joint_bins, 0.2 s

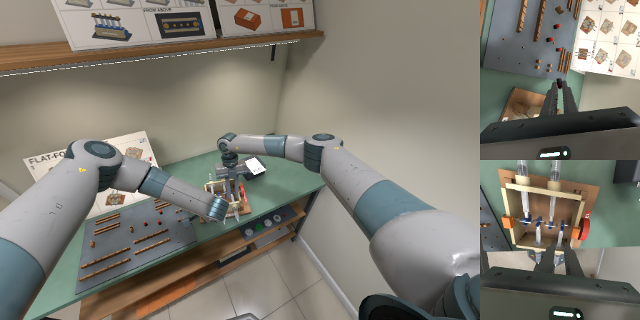R joints 72 18 -93 70 -91 85 51, 624 -102 101, -26 1 -97, 0 -100 0, 21. L joints 83 4 -130 100 43 -95 64, 622 98 115, 63 45 -64, 47 43 77, 12. Torso joints 857. Base. Head -13 43. Camera 138 -20 787, 71 -17 -69, -23 -97 0

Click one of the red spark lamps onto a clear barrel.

124 127 127 124 126 124 126 42 135 113 127 125 154 131 71 0 128 128 128 128 128 128
